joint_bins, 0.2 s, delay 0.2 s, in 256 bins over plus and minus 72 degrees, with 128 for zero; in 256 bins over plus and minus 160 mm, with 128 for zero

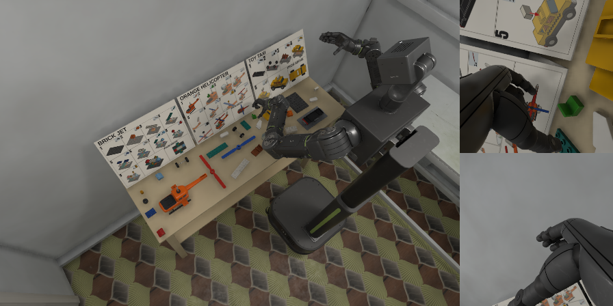R joints 11 29 8 144 65 -52 77, 425 -125 537, 17 99 0, 97 -17 17, 81, tips 13 -10 103, 18 89 104, 3 89 105, -11 90 102, -24 88 86. L joints 36 16 -65 76 -7 -70 37, 567 99 72, 14 48 -87, -96 28 0, 46, tips 13 0 104, 13 -79 105, 5 -37 63, -8 -34 56, -18 -33 50. Torso joints 870. Base. Camera -96 819 1404, 36 -29 -89, -60 -80 2

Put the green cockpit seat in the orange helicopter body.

128 128 128 128 128 128 128 255 128 128 128 128 128 128 128 128 128 128 128 128 128 128 128 128 126 128 122 127 132 129 127 128 123 128 128 134 128 128 128 128 128 128 128 128 128 128 128 128 128 128
